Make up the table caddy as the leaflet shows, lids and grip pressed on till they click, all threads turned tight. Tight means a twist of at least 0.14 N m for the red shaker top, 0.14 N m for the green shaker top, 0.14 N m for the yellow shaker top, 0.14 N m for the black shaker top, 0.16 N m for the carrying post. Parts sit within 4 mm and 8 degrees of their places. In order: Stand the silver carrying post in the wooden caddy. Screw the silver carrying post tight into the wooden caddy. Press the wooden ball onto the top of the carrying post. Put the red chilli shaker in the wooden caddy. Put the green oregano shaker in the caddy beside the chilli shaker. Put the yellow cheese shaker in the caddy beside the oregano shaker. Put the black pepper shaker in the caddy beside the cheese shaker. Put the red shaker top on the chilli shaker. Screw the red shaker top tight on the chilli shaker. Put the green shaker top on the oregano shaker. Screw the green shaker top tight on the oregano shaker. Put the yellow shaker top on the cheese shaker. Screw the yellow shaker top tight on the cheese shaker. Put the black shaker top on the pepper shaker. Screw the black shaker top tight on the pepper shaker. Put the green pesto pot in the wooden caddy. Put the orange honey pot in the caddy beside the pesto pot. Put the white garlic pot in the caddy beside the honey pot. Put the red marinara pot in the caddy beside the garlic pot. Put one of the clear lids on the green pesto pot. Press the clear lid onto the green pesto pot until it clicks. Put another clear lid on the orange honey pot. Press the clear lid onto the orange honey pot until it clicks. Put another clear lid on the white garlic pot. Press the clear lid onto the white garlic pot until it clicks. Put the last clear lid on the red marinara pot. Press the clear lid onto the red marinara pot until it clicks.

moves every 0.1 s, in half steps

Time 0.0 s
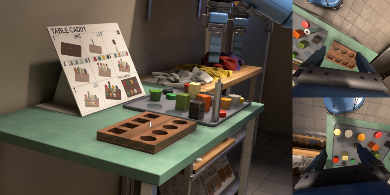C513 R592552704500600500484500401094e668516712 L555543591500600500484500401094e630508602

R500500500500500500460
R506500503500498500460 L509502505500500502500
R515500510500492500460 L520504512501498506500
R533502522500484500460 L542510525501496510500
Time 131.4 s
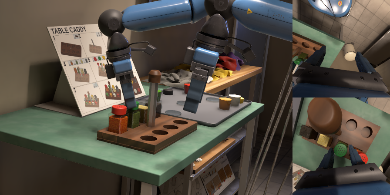C513 R499578582529596503511500401048e556494594 L534559514483598503480500402094e622507496

R500500500500396500500
R500500500500404500487
R502500499500442500500
hold
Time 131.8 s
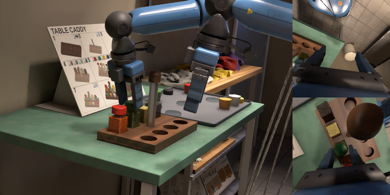C513 R499578581519596522576500435048e561498591 L534559514483598503480500402094e622507496

R500498500500498500500
hold
R500500500
hold
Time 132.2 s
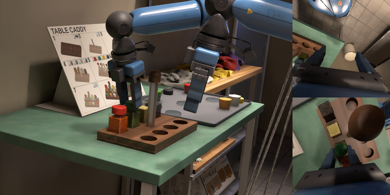C513 R499578582519596522577500436039e561498590 L534559514483598503480500402094e622507496

R500500500500500500493
R500500500500500500504
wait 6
R500500500500544500500
R500500500500588500500
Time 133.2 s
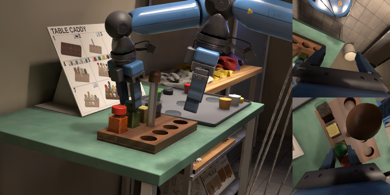C513 R499578582521596519567500426039e559496591 L534559514483598503480500402094e622507496

R501502502500602500500
R501502502500602500500
R501502502500602500500
R500502500500602500500
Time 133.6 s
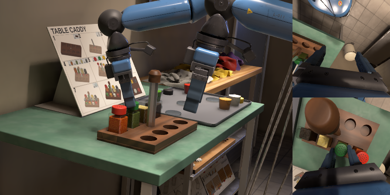C513 R499578582529596498495500400039e556494596 L534559514483598503480500402094e622507496

R502502499500602500500
R502502499500604500500
R502502499500604500500
R502502499500596500510
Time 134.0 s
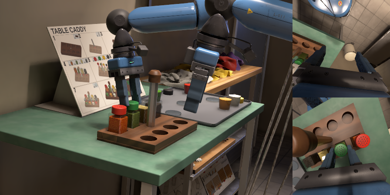C513 R499579582520596478426500432040e564502602 L534559514483598503480500402094e622507496

R499502498500560500508
R499500498500522500500
hold
hold
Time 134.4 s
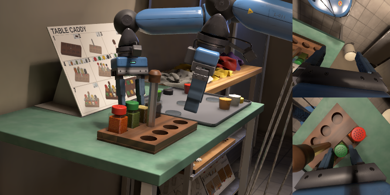C513 R499579582513596474411500454050e569505603 L534559514483598503480500402094e622507496

hold
hold
hold
hold
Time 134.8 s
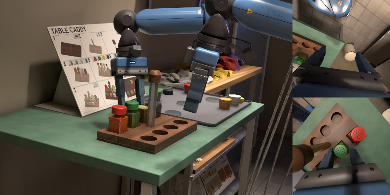C513 R499579582513596474411500454048e569505603 L534559514483598503480500402094e622507496

R500488500
R497474503500500500506
R483464512
R469462522
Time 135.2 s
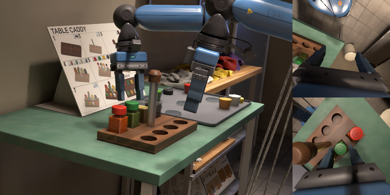C513 R497574583513596474411500454048e568504604 L534559514483598503480500402094e622507496

R470476532500496500500
R482494545499492498500
R510502568499482498500
R536504590498472499500
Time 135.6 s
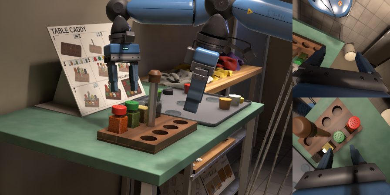C513 R494571594516595474415500448054e564502608 L534559514483598503480500402094e622507496

R556506602498464499500
R565504604498462499500
R573504603497462497500
R574506601499460496500
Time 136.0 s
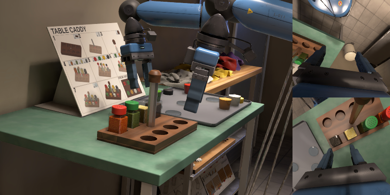C513 R506572614522595477430499429054e572506615 L534559514483598503480500402094e622507496

R576508598499458496500
R579506595499456496500
R583506594501452496500
R585508593501450496500
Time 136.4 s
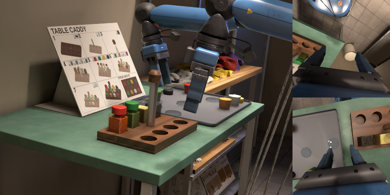C513 R525574638532594486461499408054e581510619 L534559514483598503480500402094e622507496

R586508591501450498500
R586508591501448498500
R588510590501446498500
R589510588501446498500
